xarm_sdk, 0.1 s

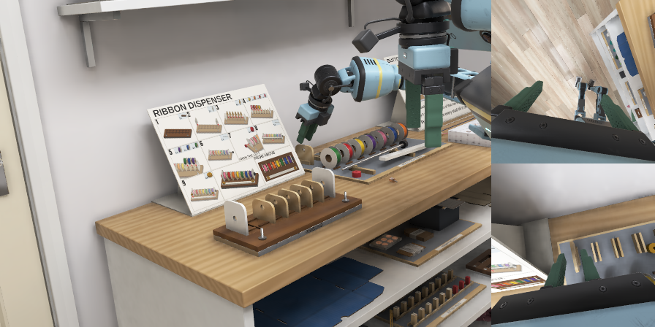R 543 -625 93, 35 -34 -87, -69 -73 0, 28. L 393 284 319, 0 0 -100, 0 -100 0, 110. Base. Camera 581 1113 523, 8 -96 -28, -99 -6 -8
right.set_servo_cartesian([542.7, -624.9, 92.8, 179.9, -29.3, -43.4])
right.set_gripper_position(220)
left.set_servo_cartesian([392.9, 284.1, 319.4, -180.0, 0.0, 0.0])
left.set_gripper_position(850)
base.move(0.0, 0.0, 0.0)

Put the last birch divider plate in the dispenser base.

right.set_servo_cartesian([543.2, -624.8, 70.0, 179.9, -29.3, -43.4])
left.set_servo_cartesian([393.1, 284.0, 319.3, -180.0, 0.0, 0.0])
